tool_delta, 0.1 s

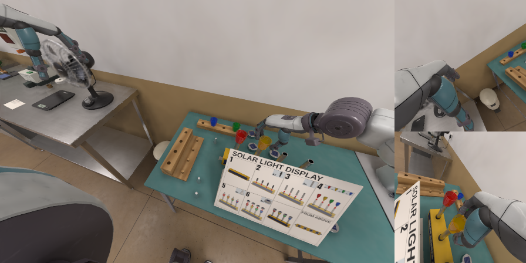R 297 451 342, -2 100 2, -52 -2 85, 45, tips 21 25 153, 34 94 155, 9 88 153. L -462 193 475, 0 100 0, -35 0 -94, 119, tips 21 14 152, 30 -130 154, 6 -130 154. Base. Camera 690, 0 75 66, 100 0 0

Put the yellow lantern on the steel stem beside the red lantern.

R500500500500500500504t500498500i500499500m500504501 L500500500 B500500500
